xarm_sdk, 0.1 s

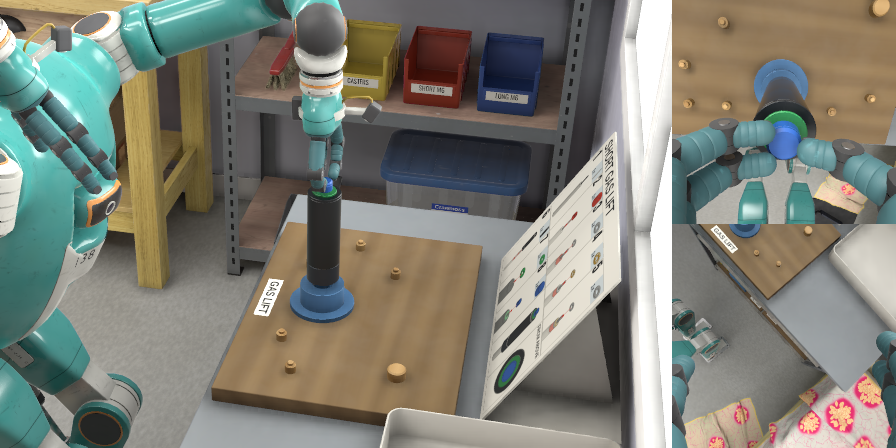R 272 -343 440, 37 24 -90, 75 -65 13, 126, tips 0 -75 146, 12 74 147, -12 74 147. L 500 12 241, 4 -2 -100, 0 -100 2, 13, tips 0 17 130, 12 -14 131, -12 -12 131. Base. Camera 760 -1385 1040, -14 84 -52, 98 18 2
right.set_servo_cartesian([271.9, -342.6, 440.2, 171.5, -24.5, 52.7])
right.set_gripper_position(850)
right.move_thumb(0.0, -74.9, 145.6)
right.move_index(11.5, 73.6, 146.7)
right.move_middle(-11.5, 73.6, 146.7)
left.set_servo_cartesian([499.8, 12.2, 240.9, 178.7, -2.5, 0.2])
left.set_gripper_position(88)
left.move_thumb(0.0, 17.2, 130.2)
left.move_index(11.5, -13.8, 131.3)
left.move_middle(-11.5, -12.0, 130.8)
base.move(0.0, 0.0, 0.0)

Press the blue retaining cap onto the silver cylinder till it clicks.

right.set_servo_cartesian([271.7, -342.7, 440.1, 171.5, -24.5, 52.7])
left.set_servo_cartesian([499.5, 12.2, 241.3, 178.8, -2.5, 0.2])
left.set_gripper_position(116)
left.move_thumb(0.0, 19.7, 130.2)
left.move_index(11.5, -16.4, 131.3)
left.move_middle(-11.5, -14.6, 130.9)
